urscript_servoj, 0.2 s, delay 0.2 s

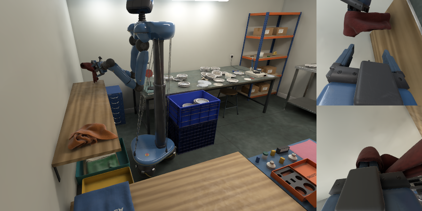R joints 0 0 122 60 -41 92, 586 -85 1305, 81 57 13, -38 67 -64, 8. L joints -2 3 140 41 -87 -115, 495 56 1284, 61 -67 -41, -28 30 -91, 87. Torso joints 840. Base. Camera 363 1708 1676, -24 -87 -44, -96 27 -2
servoj([-0.0084, -0.0015, 2.1293, 1.0537, -0.7121, 1.6001]) # right
rq_move(234) # right
servoj([-0.0315, 0.0557, 2.4406, 0.7155, -1.5144, -2.0098]) # left
rq_move(20) # left
set_torso([0.840])
set_base([0.000, 0.000, 0.0000])

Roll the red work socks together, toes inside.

servoj([-0.0046, 0.0114, 2.1501, 0.9904, -0.7661, 1.6751]) # right
rq_move(253) # right
set_base([0.000, 0.000, -0.0002])
